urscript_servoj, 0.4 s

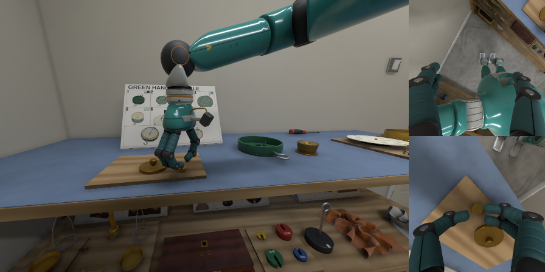R joints 110 76 -94 118 -87 72 135, 448 -221 29, 1 0 -100, -34 94 -1, 23, tips 0 -21 130, 12 19 131, -12 19 131. L joints 153 84 -74 112 -40 114 -16, 302 217 398, 0 0 -100, 0 -100 0, 126, tips 0 75 145, 12 -74 147, -12 -74 147. Torso joints 412. Base. Head -40 13. Camera 171 -60 174, 75 -63 -22, -64 -77 0
servoj([1.9267, 1.3212, -1.6339, 2.0568, -1.5141, 1.2492, 2.3609]) # right
rq_move(208) # right
set_thumb([0.000, -0.021, 0.130]) # right
set_index([0.012, 0.019, 0.131]) # right
set_middle([-0.012, 0.019, 0.131]) # right
servoj([2.6788, 1.4726, -1.2918, 1.9619, -0.6950, 1.9944, -0.2787]) # left
rq_move(0) # left
set_thumb([0.000, 0.075, 0.145]) # left
set_index([0.012, -0.074, 0.147]) # left
set_middle([-0.012, -0.074, 0.147]) # left
set_torso([0.412])
set_base([0.000, 0.000, 0.0000])
set_head([-0.6974, 0.2267])

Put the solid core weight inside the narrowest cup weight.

servoj([1.9033, 1.3110, -1.6415, 2.0535, -1.5402, 1.2296, 2.3676]) # right
rq_move(207) # right
set_thumb([0.000, -0.022, 0.130]) # right
set_index([0.012, 0.019, 0.130]) # right
set_base([0.000, 0.000, -0.0002])
set_head([-0.6953, 0.2260])
